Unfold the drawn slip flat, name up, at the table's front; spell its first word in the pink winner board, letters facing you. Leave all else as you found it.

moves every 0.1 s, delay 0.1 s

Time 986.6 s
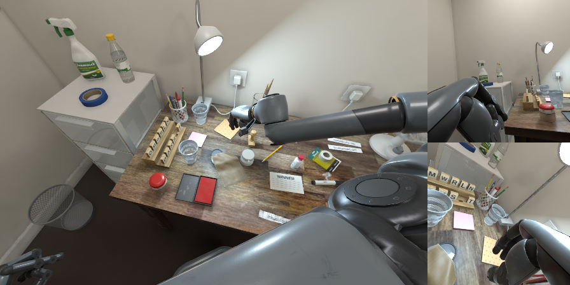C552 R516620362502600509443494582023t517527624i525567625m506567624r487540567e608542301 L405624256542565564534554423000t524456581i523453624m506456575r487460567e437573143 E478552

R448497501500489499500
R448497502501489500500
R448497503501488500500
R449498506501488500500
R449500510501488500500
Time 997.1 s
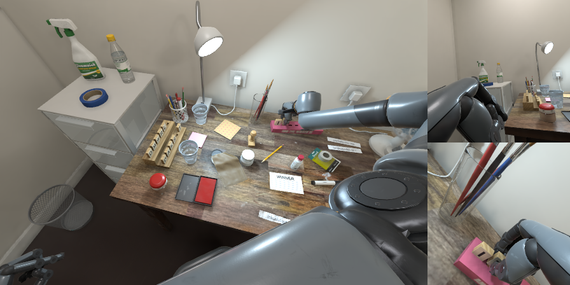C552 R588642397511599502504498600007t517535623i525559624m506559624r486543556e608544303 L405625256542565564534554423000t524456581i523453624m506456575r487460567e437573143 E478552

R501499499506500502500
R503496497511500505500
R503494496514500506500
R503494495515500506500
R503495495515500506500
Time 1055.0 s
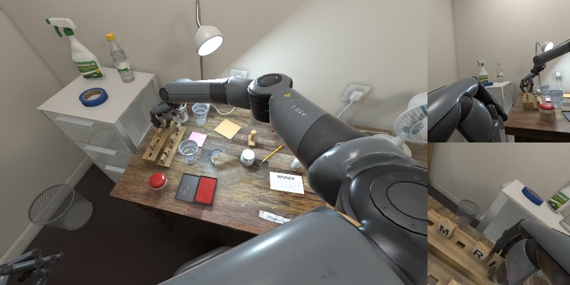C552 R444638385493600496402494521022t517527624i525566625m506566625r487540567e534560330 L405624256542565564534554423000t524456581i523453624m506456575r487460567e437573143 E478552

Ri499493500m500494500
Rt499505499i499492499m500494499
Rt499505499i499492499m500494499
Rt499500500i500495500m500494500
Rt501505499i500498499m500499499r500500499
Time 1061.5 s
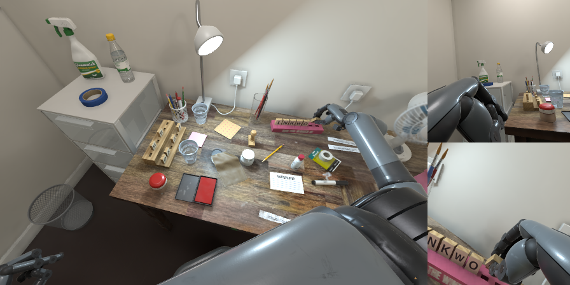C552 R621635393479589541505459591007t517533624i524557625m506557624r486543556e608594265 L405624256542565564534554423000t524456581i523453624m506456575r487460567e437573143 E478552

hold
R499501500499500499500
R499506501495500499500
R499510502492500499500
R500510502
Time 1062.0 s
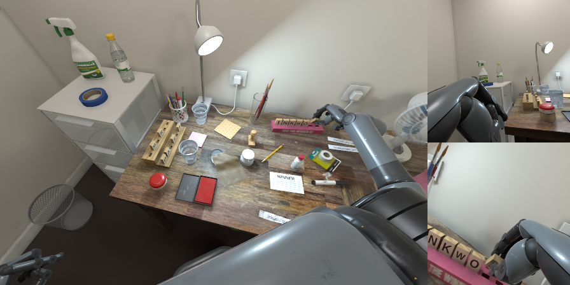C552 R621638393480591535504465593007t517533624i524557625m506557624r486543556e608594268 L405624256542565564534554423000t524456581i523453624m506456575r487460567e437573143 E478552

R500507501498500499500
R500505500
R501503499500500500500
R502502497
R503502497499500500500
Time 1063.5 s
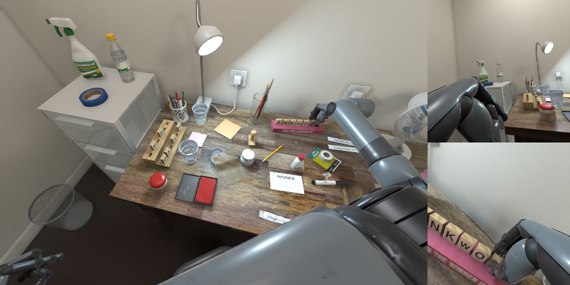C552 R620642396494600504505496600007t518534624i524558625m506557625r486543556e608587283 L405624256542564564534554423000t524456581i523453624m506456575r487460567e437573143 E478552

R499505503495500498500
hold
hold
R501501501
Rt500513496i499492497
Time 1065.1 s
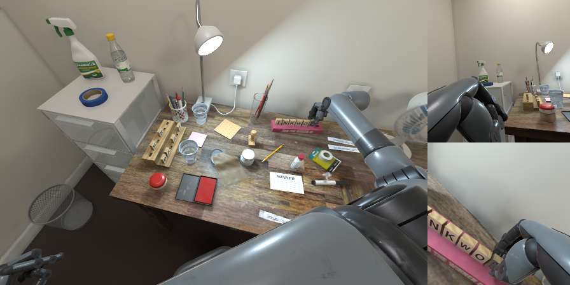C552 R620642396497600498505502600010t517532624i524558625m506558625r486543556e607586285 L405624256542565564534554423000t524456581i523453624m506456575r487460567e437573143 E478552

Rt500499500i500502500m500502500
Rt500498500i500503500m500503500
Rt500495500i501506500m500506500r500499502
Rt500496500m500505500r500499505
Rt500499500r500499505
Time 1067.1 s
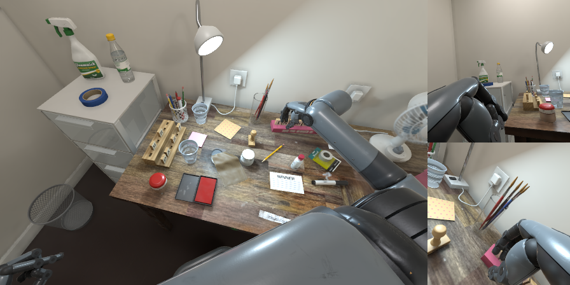C552 R573626375495600507477492597020t517528624i525565625m506565625r487540566e612590264 L405624256542565564534554423000t524456581i523453624m506456575r487460567e437573143 E478552

R453494480502492501500
R452494481502491501500
R451494483503491501500
R451494486503491501500
R450495489503491501500
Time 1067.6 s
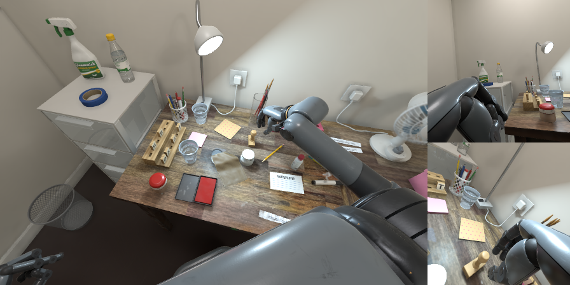C552 R546623365492599511462487592020t517528624i525565625m506565625r487540566e609594264 L405624256542565564534554423000t524456581i523453624m506456575r487460567e437573143 E478552

R449496492503490501500
R449496495503490501500
R449496498503490501500
R448497500503489501500
R448497501503489501500
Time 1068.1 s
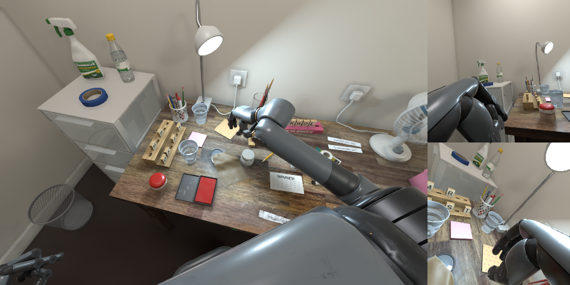C552 R517621362489598515445482582020t517528624i525565625m506565625r487540566e601599277 L405624256542565564534554423000t524456581i523453624m506456575r487460567e437573143 E478552

R449497501503490502500
R449498500503490501500
R448498499504489501500
R449499497504488501500
R450501493504487502500
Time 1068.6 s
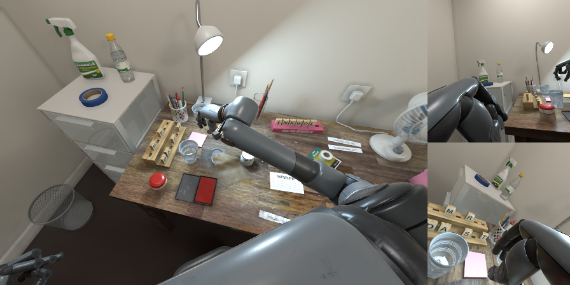C552 R489620362485597518430477568020t517528624i525565625m506565625r487540566e586603291 L405624256542565564534554423000t524456581i523453624m506456575r487460567e437573143 E478552

R451503489505485502500
R453505485506484502500
R457508481506483502500
R460510478506483502500
R463512477505483502500
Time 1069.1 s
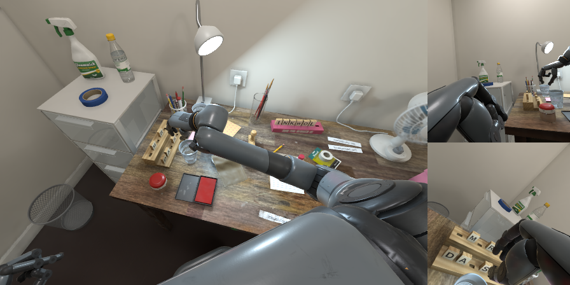C552 R463623353476595522414469540020t517528624i525565625m506565625r487540566e575605298 L405624256542565564534554423000t524456581i523453624m506456575r487460567e437573143 E478552

R467516478505484501500
R474524482504487501500
R483529488503491501500
R492526494
R498519498500499501500
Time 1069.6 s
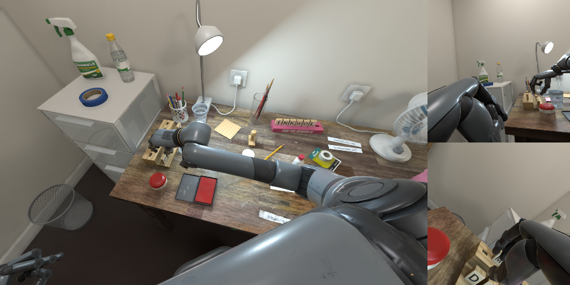C552 R450636345471593523408466520020t517528624i525565625m506565625r487540566e569607298 L405624256542565564534554423000t524456581i523453624m506456575r487460567e437573143 E478552

R500509500
hold
R501500500
hold
hold
R500505501
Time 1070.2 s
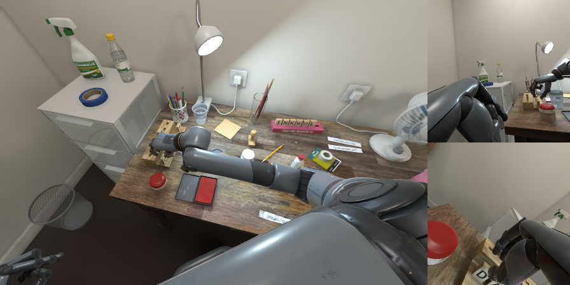C552 R450638345470593523408466520020t517528624i525565625m506565625r487540566e569607297 L405624256542565564534554423000t524456581i523453624m506456575r487460567e437573143 E478552

R501511501
R501513500500499501500
R501513499
R501512500500500501500
R500510500
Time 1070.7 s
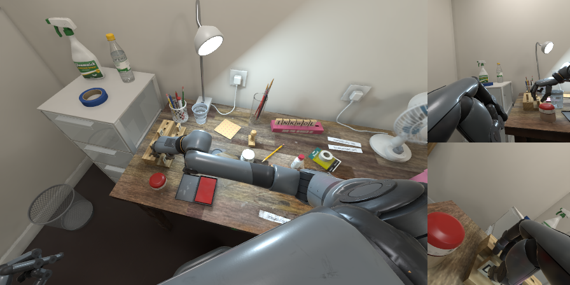C552 R451644345469593522408465519020t517528624i525565625m506565625r487540566e569608296 L405624256542565564534554423000t524456581i523453624m506456575r487460567e437573143 E478552

R500506500
hold
hold
Rt500504500i500495500m500497500
Rt500506500i499493500m500495500
Rt500506500i499493500m500495500
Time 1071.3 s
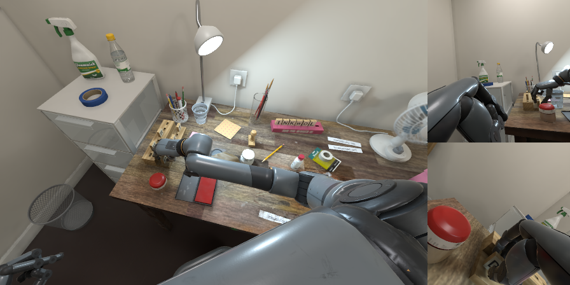C552 R451646345469592522409464519016t517530624i525563625m506563625r487540566e569609295 L405624256542565564534554423000t524456581i523453624m506456575r487460567e437573143 E478552

Rt500506500i499493500m500494500
Rt500502499i500497499m500499499
Rt501507498i500495498m500498499
Rt501512496i500494497m500496497r500500497
Rt502516495i499493497m500494497
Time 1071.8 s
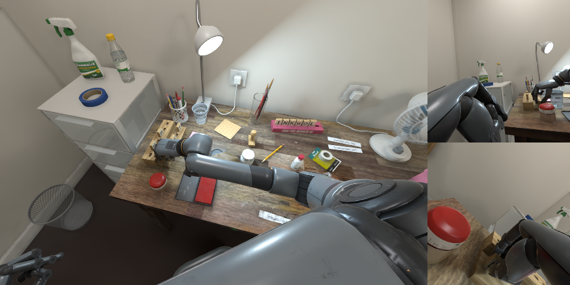C552 R451646345469592522409464519009t517533624i524558625m506560625r487540566e569609295 L405624256542565564534554423000t524456581i523453624m506456575r487460567e437573143 E478552

R500500500t502515495r500500497
R500500500m500495498r500500497
Rr500500497
R499499500500500498500t502513496r500500497
R499498500499500496500
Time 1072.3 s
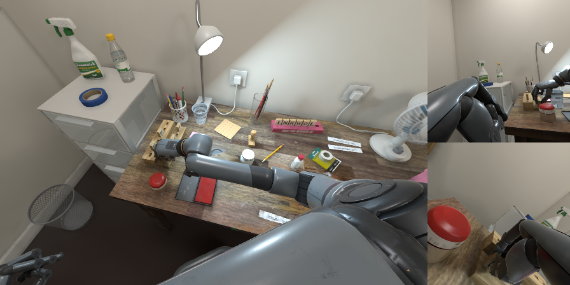C552 R451646345469593522408465519007t517535624i524558625m506559624r487540561e569609295 L405624256542565564534554423000t524456581i523453624m506456575r487460567e437573143 E478552

R499497500499500495500r500501497
R499497500499500495500
R499497500499500495500
R500497500499500495500r500501499
R499497500499500495500
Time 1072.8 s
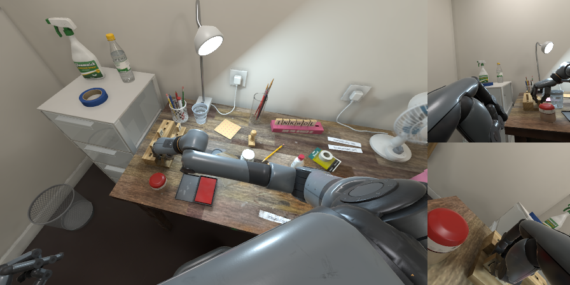C552 R451645345478595521406474520007t517534624i524558625m506559624r487541558e566607299 L405624256542565564534554423000t524456581i523453624m506456575r487460567e437573143 E478552

R499497500499500494500
R499498500499500494500
R499497500499499495500
R499497500499499495500
R500497500499500495500
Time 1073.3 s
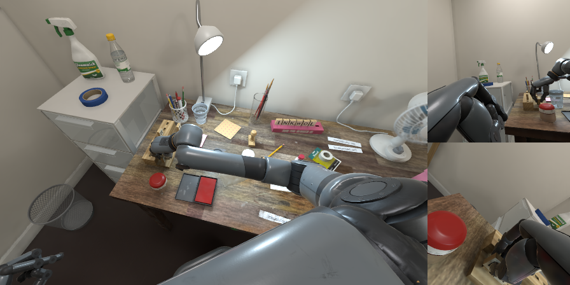C552 R450643345489598519403485520007t517534624i524558625m506559624r487542557e563604303 L405624256542565564534554423000t524456581i523453624m506456575r487460567e437573143 E478552

R499498500498500495500
R499496500499500495500
R499492500499500496500
R499485500499500497500
R501473501
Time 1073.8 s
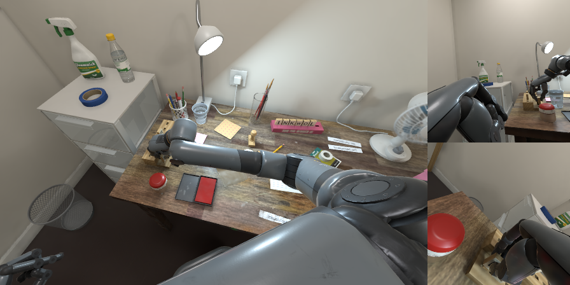C552 R450641345496599517402493520007t517534624i524558625m506559624r487542557e560602307 L405624256542565564534554423000t524456581i523453624m506456575r487460567e437573143 E478552

R505465503500502500500
R516466510501508502500
R528474517502513503500
R535483522502515504500
R538489523502517505500
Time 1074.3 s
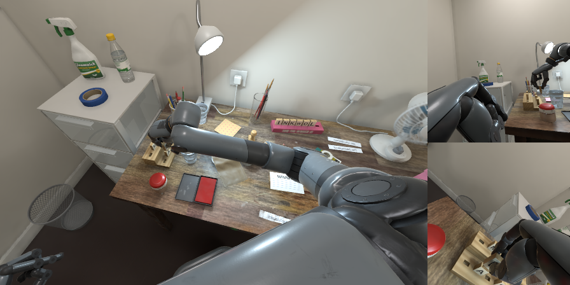C552 R461624352496598520407489536007t517534624i524558625m506559624r487542557e568600307 L405624256542564564534554423000t524456581i523453624m506456575r487460567e437573143 E478552

R541492522502518505500
R544493520503517504500
R547495516503516504500
R550497511502515504500e534499475
R552499506502514504500
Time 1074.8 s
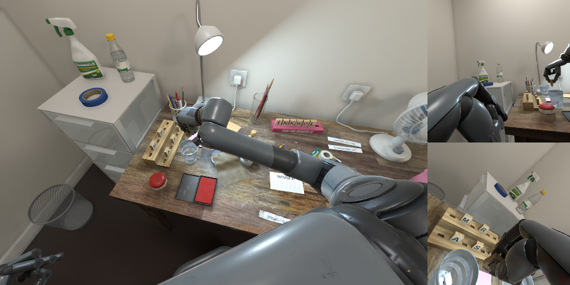C552 R483620361494597525423479560007t517534624i524558625m506559624r487542557e585601295 L405624256542564564534554423000t524456581i523453624m506456575r487460567e437573143 E478552

R552501503502512503500
R552502501502511502500
R552503499501511503500
R552503498501511503500
R552503499502511502500
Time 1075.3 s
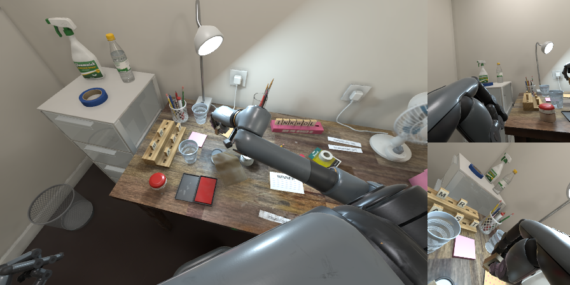C552 R512621362493595529440472575007t517534624i524558625m506559624r487542557e602598275 L405624256542564564534554423000t524456581i523453624m506456575r487460567e437573143 E478552

R552503500502511502500
R552503501501510502500
R552502503501510502500
R552502506501510502500
R551503508501509502500
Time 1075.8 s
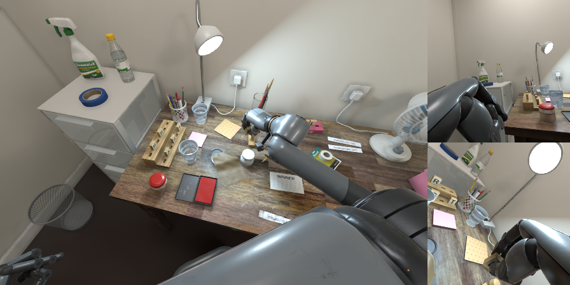C552 R541622363494594533457468584007t517534624i524558625m506559624r487542557e610592256 L405624256542564564534554423000t524456581i523453624m506456575r487460567e437573143 E478552

R551503511502509502500
R551503513502509502500
R550503515501508502500
R549502517501508502500
R549502517501508501500e506491501
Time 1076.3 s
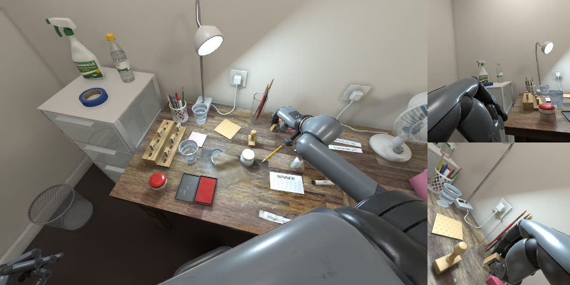C552 R569623371495593536472464589007t517534624i524558625m506559624r487542557e613588249 L405624256542564564534554423000t524456581i523453624m506456575r487460567e437573143 E478552

R549503517501508501500e506490503
R549502517501508502500
R549502517501508502500
R548502517501507502500
R548502517502507502500
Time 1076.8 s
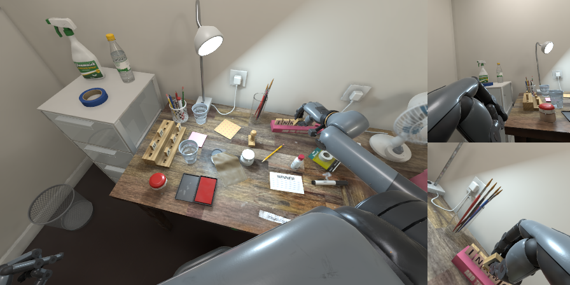C552 R596624380497592538487462591007t517534624i524558625m506559624r487542557e617582252 L405624256542565564534554423000t524456581i523453624m506456575r487460567e437573143 E478552

R549502517502508501500
R549502517501508501500
R547504516501508502500
R539513513501507501500
R528522510501505501500
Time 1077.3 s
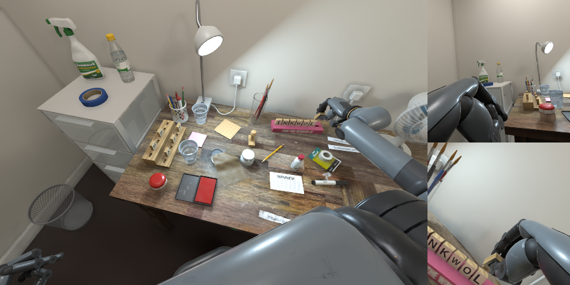C552 R625627391500591541503459591007t517534624i524558625m506559624r487542557e618579261 L405624256542565564534554423000t524456581i523453624m506456575r487460567e437573143 E478552

R515523506
R505519502
R500511500
Rt501514496m500496499r500501499
R500500499
